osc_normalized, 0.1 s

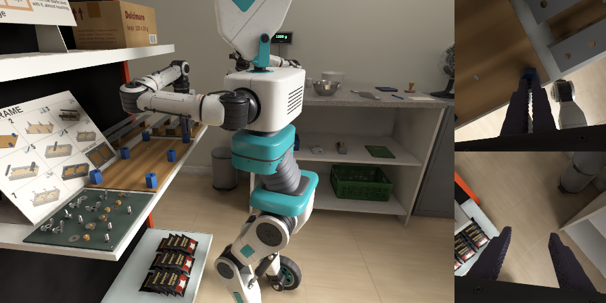R 374 -354 132, 41 -20 -89, -44 -90 0, 58. L 400 37 61, 0 -1 -100, 2 -100 1, 6. Base. Camera -311 896 435, 46 -79 -40, -87 -50 -1

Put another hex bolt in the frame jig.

[0.000, 0.000, 0.000, 0.000, 0.000, 0.000, 0.10, 0.000, 0.000, -0.017, 0.000, 0.000, 0.000, 1.00, 0.000, 0.000, 0.000]
